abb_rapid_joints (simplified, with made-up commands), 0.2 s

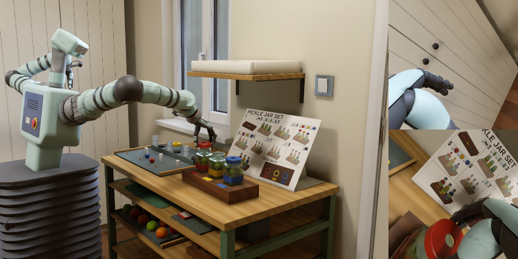R joints 98 113 -98 114 -115 52 -153, 474 -469 165, -1 0 -100, 98 -18 -1, 51, tips 13 8 105, 20 71 105, 5 72 105. L joints 125 126 -78 131 -160 154 -160, 305 467 346, 0 -1 -100, -41 -91 1, 81, tips 13 10 103, 18 -89 104, 3 -90 105. Torso joints 199. Base. Camera -529 -1642 525, 62 76 -19, 78 -63 -1
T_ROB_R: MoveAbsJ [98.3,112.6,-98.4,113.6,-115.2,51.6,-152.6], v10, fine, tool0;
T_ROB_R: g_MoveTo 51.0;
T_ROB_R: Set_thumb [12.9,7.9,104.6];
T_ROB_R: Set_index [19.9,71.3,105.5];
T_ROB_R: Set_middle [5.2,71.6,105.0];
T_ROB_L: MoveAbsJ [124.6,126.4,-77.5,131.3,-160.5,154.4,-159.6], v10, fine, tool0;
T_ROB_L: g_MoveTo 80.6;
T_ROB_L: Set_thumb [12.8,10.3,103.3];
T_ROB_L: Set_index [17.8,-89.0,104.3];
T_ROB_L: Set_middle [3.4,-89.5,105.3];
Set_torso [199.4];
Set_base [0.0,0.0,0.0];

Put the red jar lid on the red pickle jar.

T_ROB_R: MoveAbsJ [97.9,112.5,-98.6,113.5,-115.4,51.2,-152.3], v20, fine, tool0;
T_ROB_R: g_MoveTo 36.3;
T_ROB_R: Set_thumb [14.8,35.8,99.6];
T_ROB_R: Set_index [18.4,57.6,104.5];
T_ROB_R: Set_middle [5.2,57.9,102.2];
T_ROB_L: MoveAbsJ [124.6,126.5,-77.4,131.4,-160.5,154.4,-159.6], v10, fine, tool0;
